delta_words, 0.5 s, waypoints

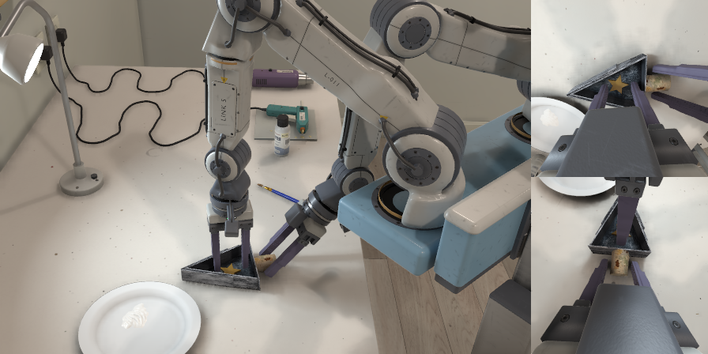R 16 805 870, -63 77 -13, -21 0 98, 44. L -57 794 855, 0 100 0, 98 0 19, 43. Camera 824, 1 57 82, 100 -1 0

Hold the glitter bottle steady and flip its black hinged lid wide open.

R right 10 up 35 away 6 tipaway 0 open 3 L left 9 up 62 away 71 tipaway 2 cw 10 tipright 2
